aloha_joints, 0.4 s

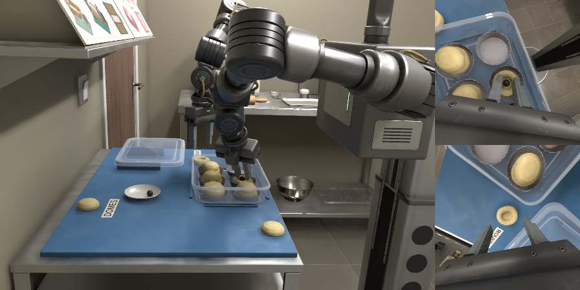R joints 117 16 -125 107 -57 17 -141, 506 -151 82, 0 0 -100, 66 75 0, 65. L joints 105 20 -120 118 -36 15 -113, 391 36 48, -26 -41 -87, -85 53 0, 21. Torso joints 740. Base. Camera 531 1061 430, -6 -96 -28, -100 5 4
[1.838, 0.346, -2.087, 2.055, -0.622, 0.256, -1.976, 0.19, 2.037, 0.282, -2.184, 1.866, -1.001, 0.297, -2.457, 0.59, 0.740, 0.000, 0.000, 0.000]

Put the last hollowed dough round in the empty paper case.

[1.914, 0.396, -2.038, 2.070, -0.655, 0.284, -1.837, 0.19, 1.929, 0.268, -2.216, 1.843, -0.966, 0.196, -2.466, 0.59, 0.740, 0.000, 0.000, 0.000]
